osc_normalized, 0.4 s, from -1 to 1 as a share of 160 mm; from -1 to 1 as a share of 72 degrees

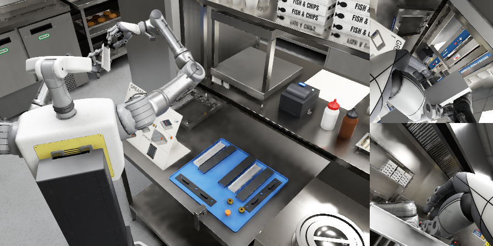R 658 -180 1383, -1 76 -64, 0 64 76, 14, tips 16 36 135, 26 66 135, 7 66 135, -11 44 71. L 695 -127 1311, -7 -78 62, 2 63 78, 36, tips 14 -24 134, 26 -76 135, 7 -77 135, -11 -47 60. Base. Camera -872 -223 2113, 75 -14 -65, -22 -97 -5

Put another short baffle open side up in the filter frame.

[-0.058, 0.196, -0.177, 0.025, -0.050, -0.066, 0.73, 0.000, 0.000, 0.000, 0.000, 0.000, 0.000, 0.000, 0.000, 0.000, 0.000, 0.000, 0.000, -0.002, -0.001, 0.001, 0.000, 0.000, 0.000, 0.58, 0.000, 0.000, 0.000, 0.000, 0.000, 0.000, 0.000, 0.000, 0.000, 0.000, 0.000, 0.000, 0.000, 0.000, 0.000]
